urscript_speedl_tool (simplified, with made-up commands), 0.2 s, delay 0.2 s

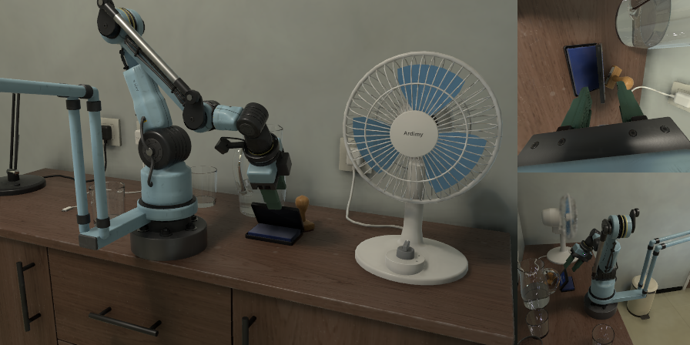R 37 318 1030, 23 81 54, 21 -58 79, 42. Camera 422, 0 25 97, 100 0 0

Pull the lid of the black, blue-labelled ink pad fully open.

speedl(in_tool([0.000, 0.000, 0.000, 0.00, 0.00, 0.00]), a=5)
rq_move(140)
